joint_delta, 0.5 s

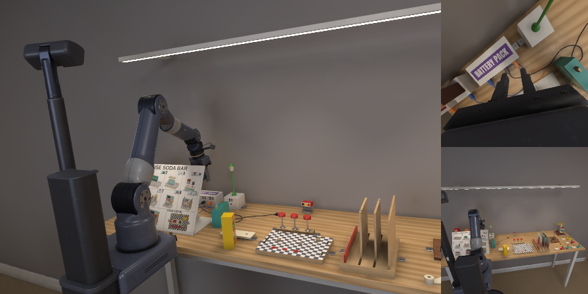R joints -6 39 76 -8 53 31, 606 31 162, 22 -9 -97, -35 -94 0, 28. Torso joints 592. Base. Camera -826 -893 618, 85 49 -18, 48 -87 -10

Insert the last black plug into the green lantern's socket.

R635502477481520537500 B500500500
